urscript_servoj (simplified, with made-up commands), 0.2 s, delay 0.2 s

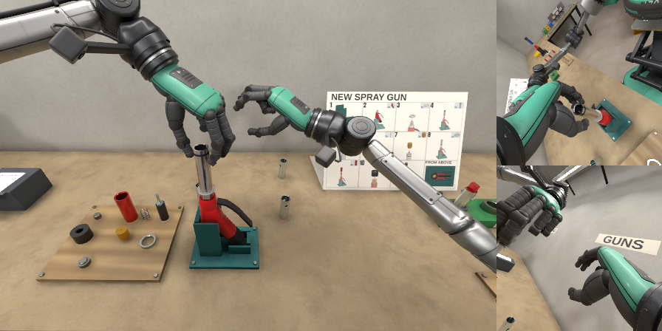R joints 65 34 -43 91 123 -26 -59, 648 3 1012, 42 76 -49, 25 43 87, 45, tips 15 17 124, 23 77 125, 6 77 125, -10 40 66, -22 39 59. L joints 121 40 -91 85 134 -82 -60, 512 80 1009, 1 1 -100, 29 96 1, 31, tips 15 -24 124, 24 -70 125, 6 -70 125, -10 -41 65, -22 -40 59. Torso joints 156. Base. Head 0 22. Camera 201 0 1210, 81 0 -59, 0 -100 0
right: servoj([1.1384, 0.6007, -0.7553, 1.5861, 2.1398, -0.4492, -1.0319])
right: rq_move(135)
right: set_thumb([0.015, 0.017, 0.124])
right: set_index([0.023, 0.077, 0.125])
right: set_middle([0.006, 0.077, 0.125])
right: set_ring([-0.010, 0.040, 0.066])
right: set_little([-0.022, 0.039, 0.059])
left: servoj([2.1149, 0.6929, -1.5865, 1.4788, 2.3333, -1.4390, -1.0451])
left: rq_move(172)
left: set_thumb([0.015, -0.024, 0.124])
left: set_index([0.024, -0.070, 0.125])
left: set_middle([0.006, -0.070, 0.125])
left: set_ring([-0.010, -0.041, 0.065])
left: set_little([-0.022, -0.040, 0.059])
set_torso([0.156])
set_base([0.000, 0.000, 0.0000])
set_head([0.0004, 0.3886])

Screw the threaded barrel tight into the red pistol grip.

right: servoj([1.1437, 0.6049, -0.7595, 1.5900, 2.1413, -0.4456, -1.0279])
right: rq_move(134)
right: set_index([0.024, 0.077, 0.125])
right: set_little([-0.021, 0.039, 0.060])
left: servoj([2.3478, 0.8904, -1.7795, 1.8806, 1.9548, -1.0242, -0.0270])
left: set_ring([-0.010, -0.040, 0.066])
left: set_little([-0.021, -0.039, 0.060])
set_torso([0.155])
set_base([0.000, 0.000, -0.0001])
